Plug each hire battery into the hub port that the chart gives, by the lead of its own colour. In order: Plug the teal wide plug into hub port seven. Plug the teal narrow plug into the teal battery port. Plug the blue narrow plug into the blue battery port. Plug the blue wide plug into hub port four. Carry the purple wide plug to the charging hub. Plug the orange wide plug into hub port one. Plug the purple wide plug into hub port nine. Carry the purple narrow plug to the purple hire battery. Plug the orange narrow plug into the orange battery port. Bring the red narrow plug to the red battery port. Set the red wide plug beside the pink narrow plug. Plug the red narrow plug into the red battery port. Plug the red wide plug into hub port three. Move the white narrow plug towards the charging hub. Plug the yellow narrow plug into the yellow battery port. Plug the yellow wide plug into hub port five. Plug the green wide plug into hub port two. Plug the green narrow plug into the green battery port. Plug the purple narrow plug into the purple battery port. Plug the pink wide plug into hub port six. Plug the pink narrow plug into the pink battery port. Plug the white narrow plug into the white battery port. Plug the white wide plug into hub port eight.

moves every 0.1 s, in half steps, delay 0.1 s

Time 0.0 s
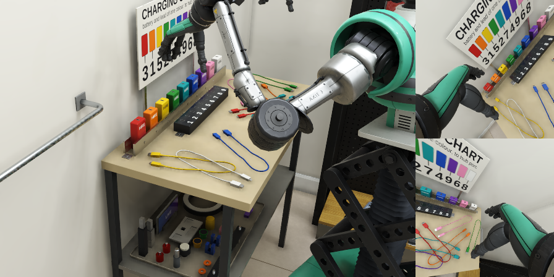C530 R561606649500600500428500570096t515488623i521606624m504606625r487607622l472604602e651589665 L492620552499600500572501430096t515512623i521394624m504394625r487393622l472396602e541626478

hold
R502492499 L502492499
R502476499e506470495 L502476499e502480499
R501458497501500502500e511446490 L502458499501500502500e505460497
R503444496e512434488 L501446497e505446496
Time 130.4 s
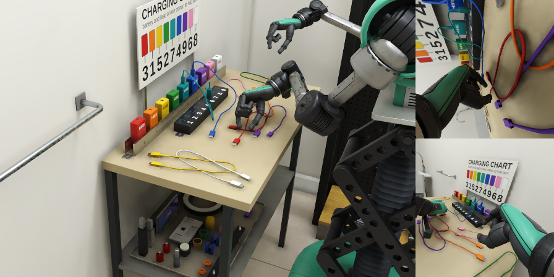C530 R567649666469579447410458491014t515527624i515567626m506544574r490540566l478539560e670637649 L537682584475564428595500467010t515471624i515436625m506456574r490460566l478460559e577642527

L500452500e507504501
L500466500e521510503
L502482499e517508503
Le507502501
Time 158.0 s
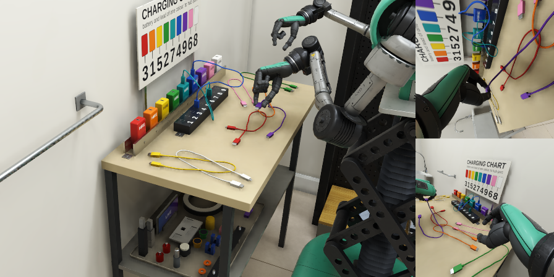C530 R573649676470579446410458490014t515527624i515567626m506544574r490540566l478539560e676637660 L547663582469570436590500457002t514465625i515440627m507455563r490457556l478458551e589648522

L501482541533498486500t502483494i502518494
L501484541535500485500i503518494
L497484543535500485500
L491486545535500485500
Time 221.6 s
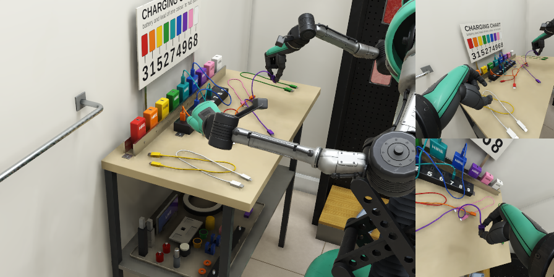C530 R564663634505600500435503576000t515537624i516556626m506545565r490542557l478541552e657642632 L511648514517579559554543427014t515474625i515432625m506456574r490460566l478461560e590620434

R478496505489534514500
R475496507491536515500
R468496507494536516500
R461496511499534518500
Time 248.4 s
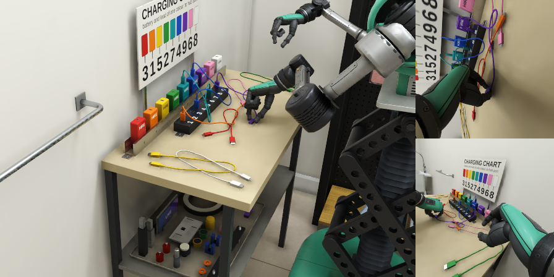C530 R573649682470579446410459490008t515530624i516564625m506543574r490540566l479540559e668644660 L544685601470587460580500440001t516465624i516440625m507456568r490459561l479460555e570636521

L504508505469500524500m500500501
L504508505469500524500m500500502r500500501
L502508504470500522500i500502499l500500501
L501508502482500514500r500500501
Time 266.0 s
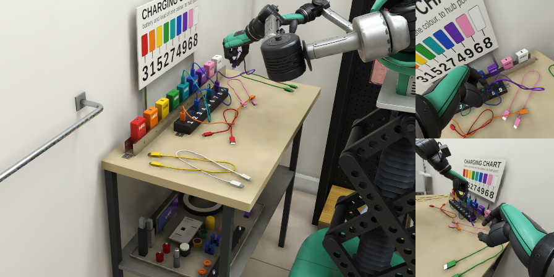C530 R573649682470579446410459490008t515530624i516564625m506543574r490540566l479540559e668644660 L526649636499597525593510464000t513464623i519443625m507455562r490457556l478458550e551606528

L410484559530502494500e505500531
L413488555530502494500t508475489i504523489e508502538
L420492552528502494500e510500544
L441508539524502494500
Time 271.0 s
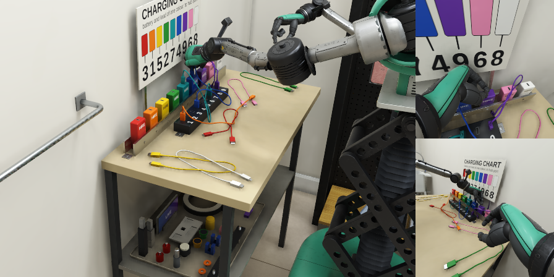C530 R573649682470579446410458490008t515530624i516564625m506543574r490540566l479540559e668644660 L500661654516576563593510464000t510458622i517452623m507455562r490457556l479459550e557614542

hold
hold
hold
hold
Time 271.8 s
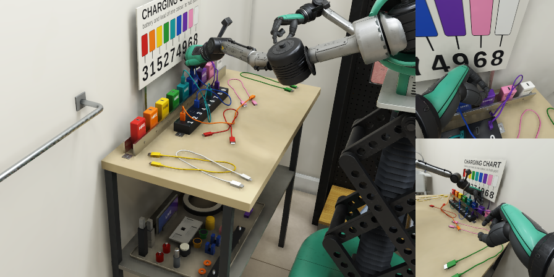C530 R573649682470579446410458490008t515530624i516564625m506543574r490540566l479540559e668644660 L501661653516576563593510464000t510458622i517452623m507455562r490457556l479459550e557614542

L498478496502488499500e494498487
L498480496502490499500
L499488498
hold
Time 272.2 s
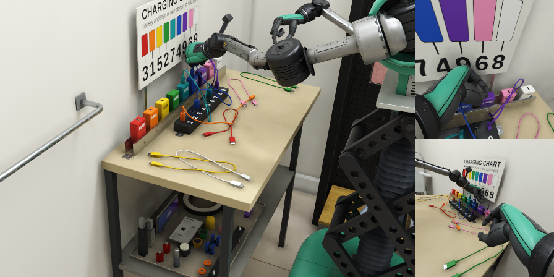C530 R573649682470579446410459490008t515530624i516564625m506543574r490540566l479540559e668644660 L500658653513575565595509470000t510458622i517452623m507455562r490457556l478458550e557614540

hold
hold
Ll500500501
Lt507486494i502511494m500500502r500501502
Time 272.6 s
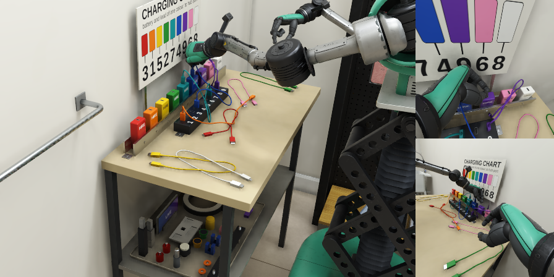C530 R573649682470579446410459490008t515530624i516564625m506543574r490540566l479540559e668644660 L500657653513575565595509470000t510458622i517452623m507455562r490457556l478458550e557614540

L504500498t505502500i499495500m500501507r500501504l501502505
Lt505513502i498484502m500501507r500504507l501502507
Lt504513502i498484502m499501508r500502507l501502507
Ll500501505
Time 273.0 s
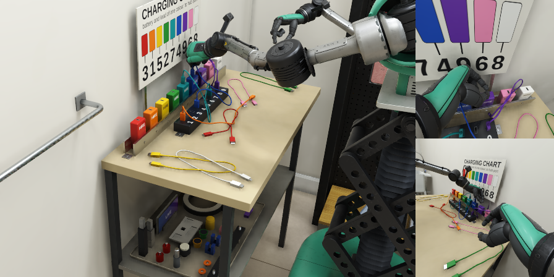C530 R573649682470579446410458490008t515530624i516564625m506543574r490540566l479540559e668644660 L501657653513575565595509470001t514465623i516442625m507456569r490460562l479461556e557614539

Lm500501504r500500502l500500504
Lm500500502r500500502l500500502
Ll501500500
Ll500500499
L500498500
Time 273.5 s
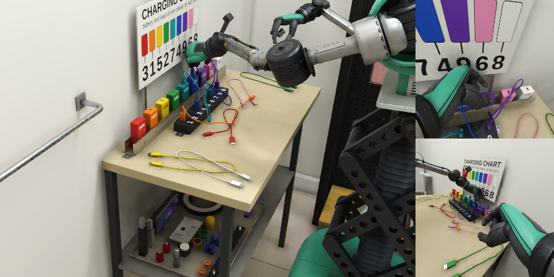C530 R573649682470579446410459490008t515530624i516564625m506543574r490540566l479540559e668644660 L501657653513575565595509470011t515472624i515435626m506456574r490460566l479461561e557614539

L498492496
L499486492
L498476486
L498464481
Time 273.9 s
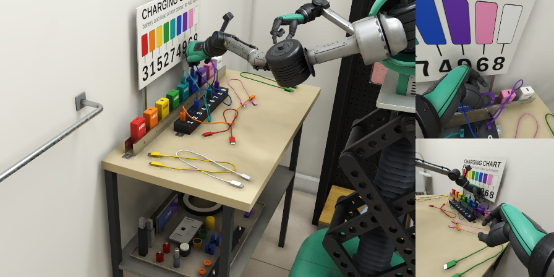C530 R573649682470579446410459490008t515530624i516564625m506543574r490540566l479540559e668644660 L501656652513575565595509470011t515472624i515435626m506456574r490460566l478461560e556614538

L500450474l501500500
L501440467
L503432462e483476451
L510434458500502500500e483476446
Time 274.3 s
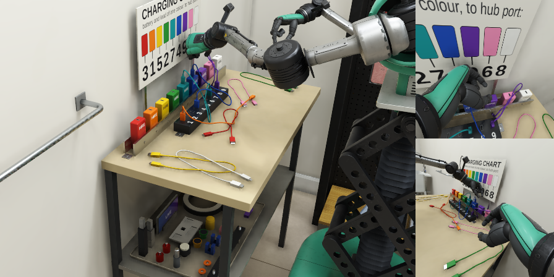C530 R573649682470579446410458490008t515530624i516564625m506543574r490540566l479540559e668644660 L500648648513575565595509470011t515472624i515435626m506456574r490460566l479461560e554612531

L528454455501504502500e491488439
L549480452500508504500
L568504451501510506500
L584522448501512506500
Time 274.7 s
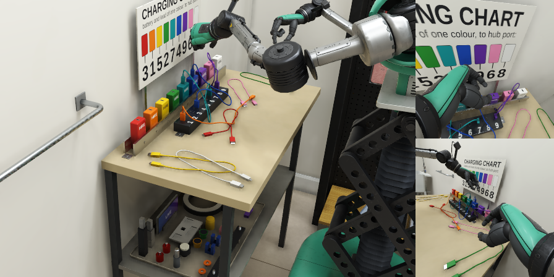C530 R573649682470579446410458490008t515530624i516564625m506543574r490540566l479540559e668644660 L506637638513575565594511468011t515472624i515435626m506456574r490460566l479461560e552610518

L591530449501512506500
L591530449501512506500e525520428
L590532450502512506500e527514432
L586530452502512506500
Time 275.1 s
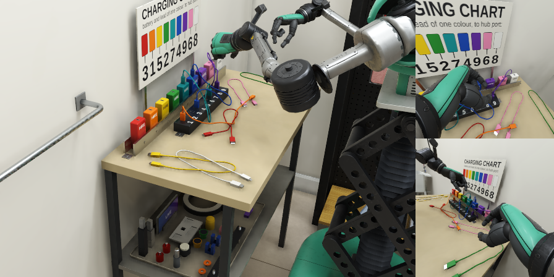C530 R573649682470579446410458490008t515530624i516564625m506543574r490540566l479540559e668644660 L524642627514576564591517461011t515472624i515435626m506456574r490460566l479461560e556615503

L568524462501510506500
L546514476500508504500
L523508488
L507504497
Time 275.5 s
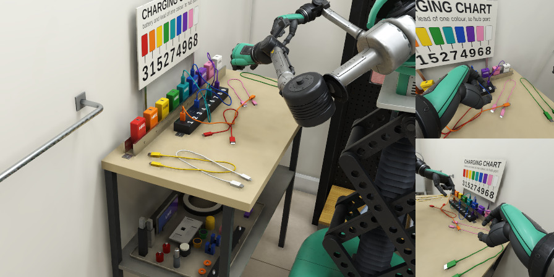C530 R573649682470579446410458490008t515530624i516564625m506543574r490540566l479540559e668644660 L538647619514576564587521455011t515472624i515435626m506456574r490460566l479461560e562617492

hold
hold
hold
hold
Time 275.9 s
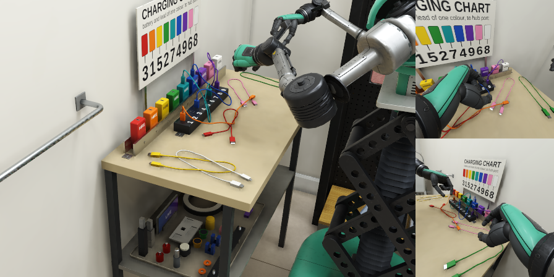C530 R573649682470579446410459490008t515530624i516564625m506543574r490540566l479540559e668644660 L539647618515576563587521455011t515472624i515435626m506456574r490460566l479461560e562617491

B500506500
B500517500
B500529499
B500539499
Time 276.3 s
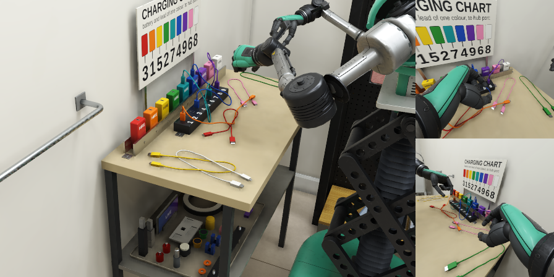C530 R572649680469578446410458490008t515530624i516564625m506543574r490540566l479540559e667644657 L538647616515576563587521454011t515472624i515435626m506456574r490460566l479461560e561617489

B500548500
B500554500
B501557499
B501557499
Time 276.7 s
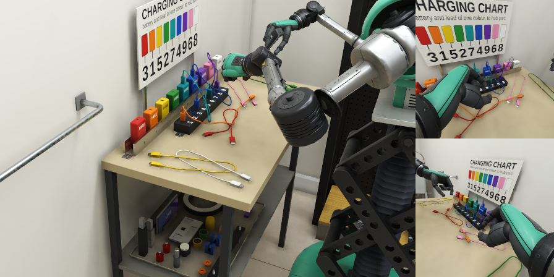C530 R563649659470579446410458490008t515530624i516564625m506543574r490540566l479540559e659644639 L529647595515576563587521455011t515472624i515435626m506456574r490460566l479461560e553617471

B500554499
B500549499
B500542500
B500533500
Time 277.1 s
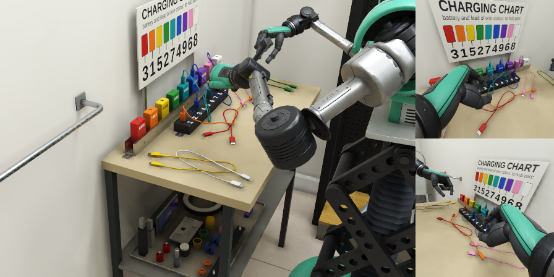C530 R554649639470579447409459490008t515530624i516564625m506543574r490540566l479540559e650644618 L520647575516576564586521454011t515472624i515435626m506456574r490460566l479461560e543617451

B500522500
hold
hold
hold
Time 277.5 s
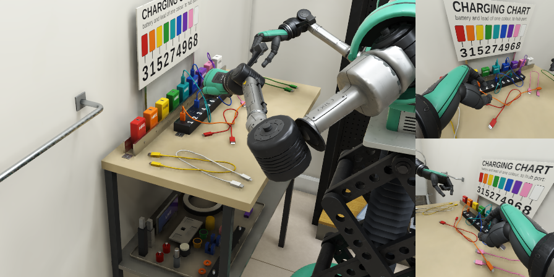C530 R550649631470579447409459490008t515530624i516564625m506543574r490540566l479540559e646644609 L517647567516575564587521454011t515472624i515435626m506456574r490460566l479461560e539617441

hold
hold
hold
hold
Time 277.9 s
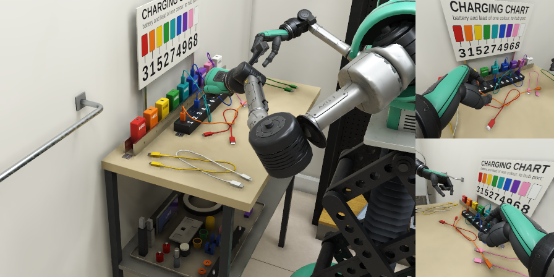C530 R551649633469579446410459491008t515530624i516564625m506543574r490540566l479540559e646644610 L517647569515576563586521454011t515472624i515435626m506456574r490460566l479461560e539617442

hold
hold
R501500502504504498500t500497500i499502500 L495500485501502502500t500502500i500498500
R500502500510508498500 L486500464502506504500
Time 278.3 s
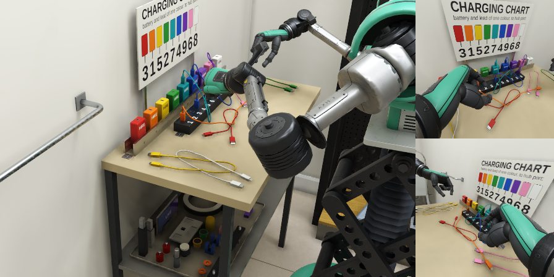C530 R551649633469579447409459491008t515530624i516564625m506543574r490540566l479540559e646644609 L517647569515576563586521454011t515472624i515435626m506456574r490460566l479461560e539617442

R500504500515514495500 L476500436501510506500
R498506501521518493500 L471500414500514509500
R499508503525522493500 L467502401500516511500
R499508503527524492500 L465502402502516510500
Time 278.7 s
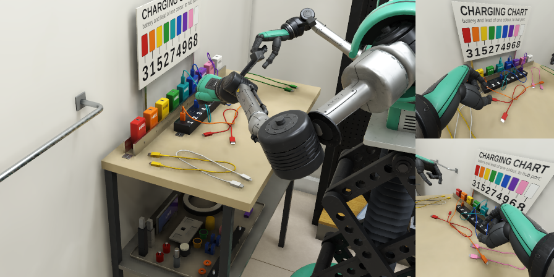C530 R551650633468585458407462495012t515528624i515565625m506544574r490540566l479540559e650644608 L513647557516576563582525449014t515474624i515433626m506456574r490460566l479461560e542610431

R498506501519518494500 L472500427501512508500
R498504501512510497500 L482500455
R498504501508506499500 L491502474501506502500
R499504503508506499500 L491500475501506502500
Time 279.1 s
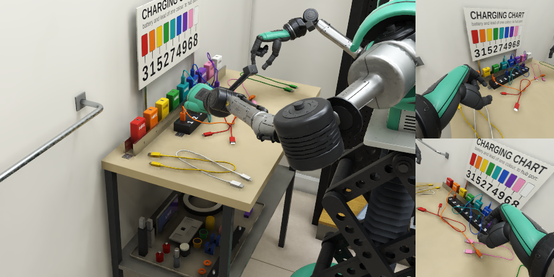C530 R550652634467591476406467502012t515528624i515565625m506544574r490540566l479540559e654645606 L507648540517577562576530442014t515474624i515433626m506456574r490460566l479461560e546598420

R499502503507506497500 L492500473499506503500
R500500500507506497500 L492500473499504503500
R500502500508506499500 L489500474499502503500e510490489
R500504500508506499500 L490500472501504502500e520512485
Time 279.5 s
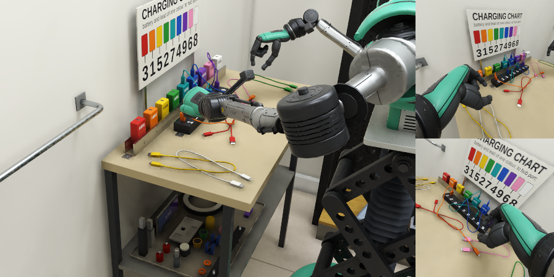C530 R550652635468593482405468504012t515528624i515565625m506544574r490540566l479540559e655645605 L505648535517577562573532440014t515474624i515433626m506456574r490460566l479461560e546591418

R498504501509508496500 L490502463502508504500
R498500501511510495500 L484498454502508505500
R499508498513512494500 L485502452501510506500
R498506501514512496500 L483498451501510506500
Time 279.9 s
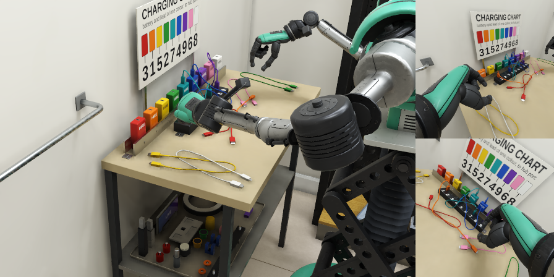C530 R550654635470595491405470508012t515528624i515565625m506544574r490540566l479540559e656645604 L502648526517577561570534437014t515474624i515433626m506456574r490460566l479461560e551594414

R497508503518514492500 L475500433501512508500
R495512504523518488500 L467500410502514510500
R495510502527520486500 L465498400503516512500
R495510502528522485500 L464498404503516512500
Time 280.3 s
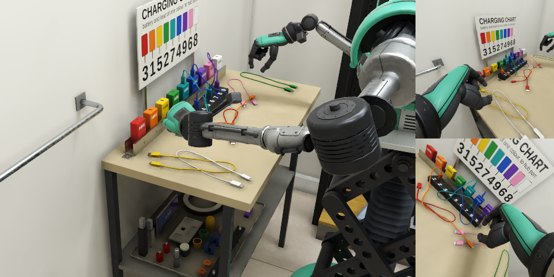C530 R549656637476597508404475515012t515528624i515565625m506544574r490540566l479540559e657646603 L496648510518578560562539431014t515474624i515433626m506456574r490460566l479461560e557593410

R495512504530522484500 L471500425504512509500
R493514505528522485500 L482500449502508505500
R493514505528520485500 L491502474
R493514505528520483500 L496500491498502501500
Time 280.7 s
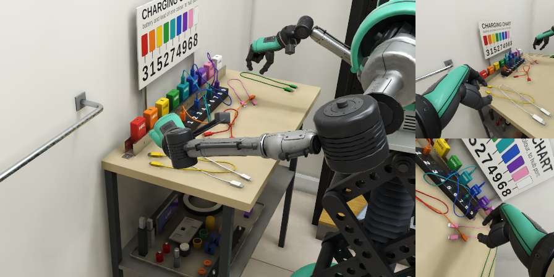C530 R549658638490595531405481526012t515528624i515565625m506544574r490540566l479540559e653648601 L491648495518578560554543428014t515474624i515433626m506456574r490460566l479461560e559591408

R493514505529520481500
R493512505529520481500
R494514507528518479500
R494516507525518478500
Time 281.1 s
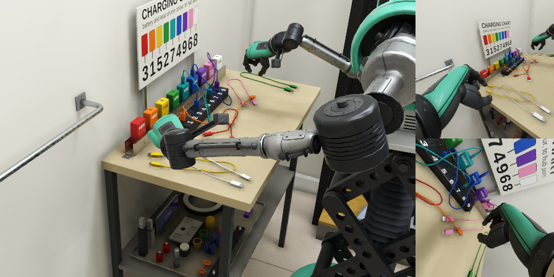C530 R548661640508586550408487536012t515528624i515565625m506544574r490540566l479540559e647649599 L491648495518579559553543427014t515474624i515433626m506456574r490460566l479461560e558591408

R492516508525518478500
R492518506525518478500
R493522505524516481500
R495530504521514482500
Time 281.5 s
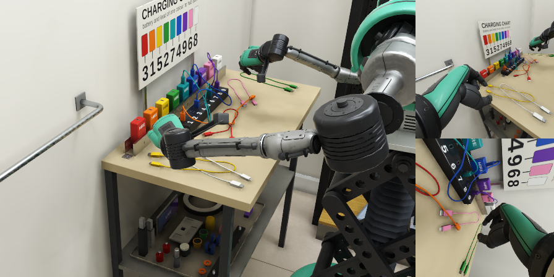C530 R547664642528573562412494547012t515528624i515565625m506544574r490540566l479540559e638649598 L491648495518579559553543427014t515474624i515433626m506456574r490460566l479461560e558591408

R497538503514510487500
R498544501509506491500
R500540500507504495500
R500528500503502497500
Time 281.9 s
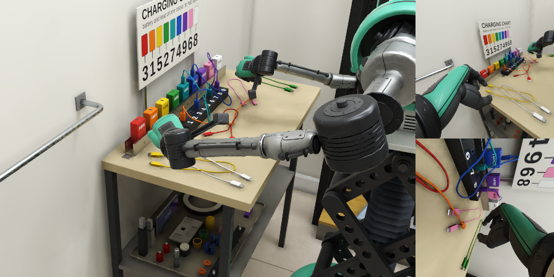C530 R547672643539564567415497552012t515528624i515565625m506544574r490540566l479540559e633650597 L491648495518579559553543427014t515474624i515433626m506456574r490460566l479461560e558591408

R500514500
hold
hold
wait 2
R500508500499500498500
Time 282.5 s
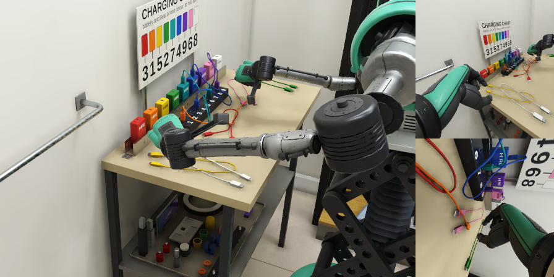C530 R547675643540563567415498553012t515528624i515565625m506544574r490540566l479540559e633650596 L491648495518579559553543427014t515474624i515433626m506456574r490460566l479461560e558591408

R499518498498500496500
R497530499498498495500
R497536499496498495500
R499532498497498497500
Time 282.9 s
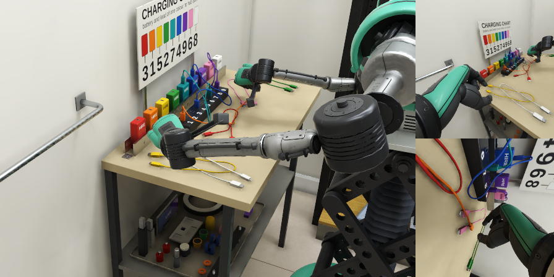C530 R547679643541563566415500552012t515528624i515565625m506544574r490540566l479540559e632650595 L491648495518579559553543427014t515474624i515433626m506456574r490460566l479461560e558591408

R499524498
R500518500499500498500
R500516500
R500510500
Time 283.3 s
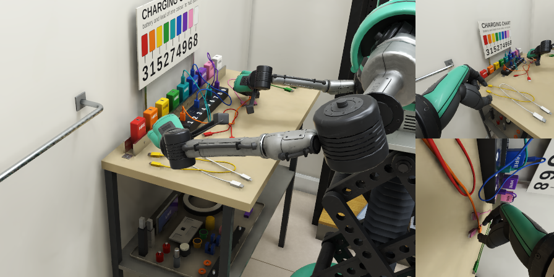C530 R547684643542563566414503552012t515528624i515565625m506544574r490540566l479540559e632650595 L491648495518579559553543427014t515474624i515433626m506456574r490460566l479461560e558591408

R500506500
hold
R500502500
hold
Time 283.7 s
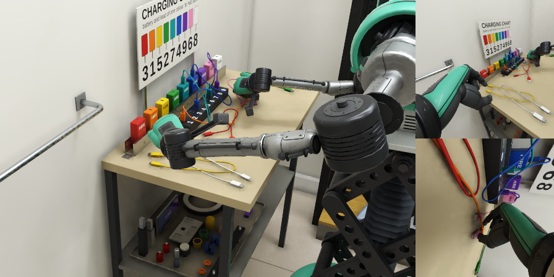C530 R547686643542563565414503552012t515528624i515565625m506544574r490540566l479540559e632650594 L491648495518579559553543427014t515474624i515433626m506456574r490460566l479461560e558591408

hold
Rt500503500i500498500
Rt500505500i500496500
hold
Rt500504500i500496500
Rt500504500i500496500
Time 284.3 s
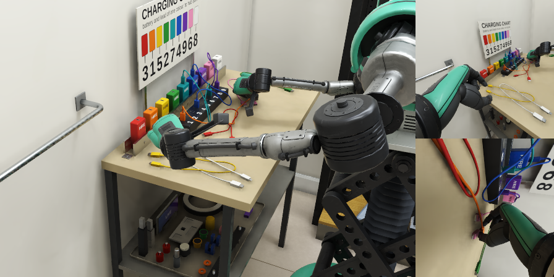C530 R547686643542563565414503552007t515532624i515563625m506543574r490540566l479540559e632650594 L491648495518579559553543427014t515474624i515433626m506456574r490460566l479461560e558591408

Rt500504500i500495500
Rt500504500i501495500
Rt501504499i501495499
Rt502513495i503485494m500500497r500501498l500500498
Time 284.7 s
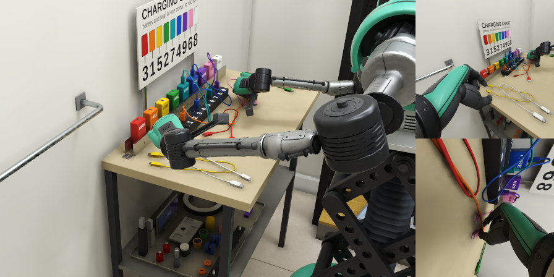C530 R547686643542563566414503552002t515535625i515560626m506543574r490540566l479540559e632650594 L491648495518578559553543427014t515474624i515433626m506456574r490460566l479461560e558591408

Rt503525490i505474489r500500497
Rt503527488i505472487m500500497r500500497l501500497
R500492500t502524491i504476490m500500497r500500497
R503484501t503525489i505474488m500500497r500500497l501501498
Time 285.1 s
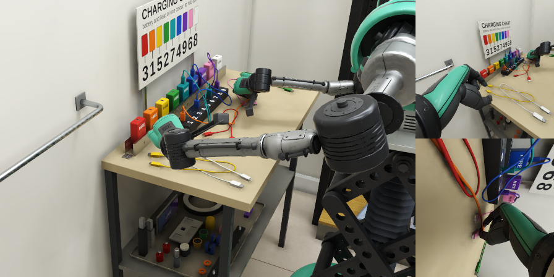C530 R547686643542563566414503552000t515536624i516558625m506544571r490540563l479540557e632650594 L491648495518578559553543427014t515474624i515433626m506456574r490460566l479461560e558591408

R501480502t502518493i502481492m500500497r500500497l500500498
R500480500t502512496i500487495m500500497r500500497l500500498
R500474500m500500497l500500498
R500470500m500500497r500501497l500501498
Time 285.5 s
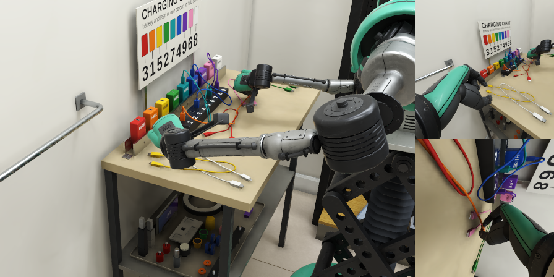C530 R547683643542563565414503552000t514536624i516558626m506544568r490540560l479540554e632650595 L491648495518578559553543427014t515474624i515433626m506456574r490460566l479461560e558591408

R500480500m500500497l500501498
R500492500
Rm500501498r500501499l500501499
hold
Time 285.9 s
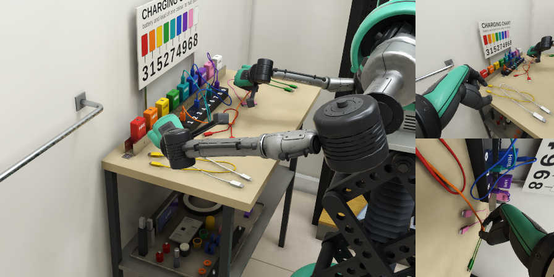C530 R547679643542563565414503552001t514535624i516558626m506544564r490541557l478541552e632650595 L491648495518579559553543427014t515474624i515433626m506456574r490460566l479461560e558591408

hold
R498486496r499501499
R497470493498500501500
R495448489496500502500
R494428485497500503500
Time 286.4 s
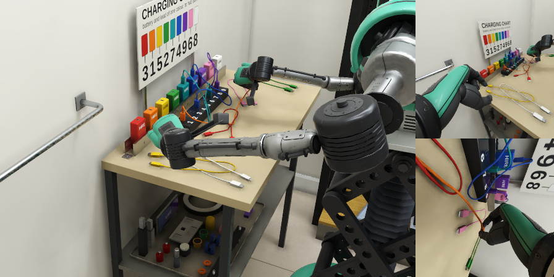C530 R547676642542563565415503552001t514535624i516558626m506545563r490542556l478542551e631650595 L491648495518579559553543427014t515474624i515433626m506456574r490460566l479461560e558591408

R492416482497500503500
R490414476495500502500
R484424468493500503500r500501500
R479440457490500507500
